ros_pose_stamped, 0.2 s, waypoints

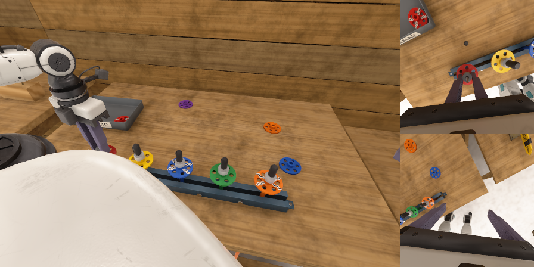R 504 -70 293, 0 0 -100, 0 -100 0, 128. L 150 536 121, 0 0 -100, 42 -91 0, 27. Base. Head 49 42. Camera 125 63 514, 49 56 -67, 75 -66 0
right_pose: {position: {x: 0.5035, y: -0.0698, z: 0.2928}, orientation: {x: -1.000, y: 0.000, z: -0.001, w: 0.000}}
right_gripper: {position: 0.1280}
left_pose: {position: {x: 0.1500, y: 0.5355, z: 0.1212}, orientation: {x: -0.977, y: -0.213, z: 0.000, w: 0.002}}
left_gripper: {position: 0.0266}
base: {forward: 0.0000, left: 0.0000, turn_left: 0.000}
head: {pan: 0.854, tilt: 0.733}

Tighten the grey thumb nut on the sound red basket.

right_pose: {position: {x: 0.5034, y: -0.0698, z: 0.2927}, orientation: {x: -1.000, y: 0.000, z: -0.001, w: 0.000}}
left_pose: {position: {x: 0.1500, y: 0.5355, z: 0.1212}, orientation: {x: -0.979, y: -0.202, z: -0.002, w: -0.001}}
left_gripper: {position: 0.0366}
